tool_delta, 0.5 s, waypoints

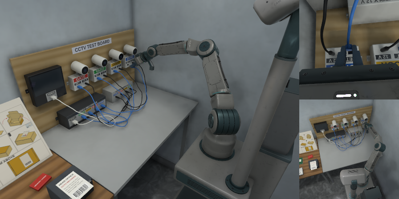R -103 514 1342, -64 63 44, -57 0 -82, 14. Base. Camera 717, 1 51 86, 100 -3 0

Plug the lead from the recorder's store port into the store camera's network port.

R488501505500500500487 B500500500
